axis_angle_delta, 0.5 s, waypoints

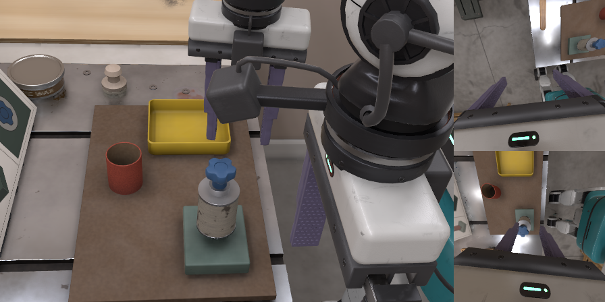R 383 -52 213, 0 0 -100, -99 16 0, 56. L 357 259 304, 0 0 -100, 0 -100 0, 128. Base. Camera 478 494 685, -11 -73 -68, -99 9 7

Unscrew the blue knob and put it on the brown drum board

right position: 1.0 1.0 0.2; rotation: 0.00 -0.01 -1.00 63.4
left position: 0.0 0.0 0.0
base: 0.0 0.0 0.0
